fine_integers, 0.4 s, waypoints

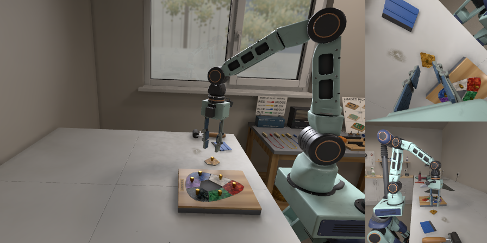R 354 -174 79, 1 1 -100, -80 60 0, 42. Base. Camera 502 670 450, -3 -95 -31, -100 1 4
35410,-17439,7896,-14031,27969,144,4169,0,0,0

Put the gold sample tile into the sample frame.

34739,-17490,3175,-14018,28027,47,4169,-23,-13,0
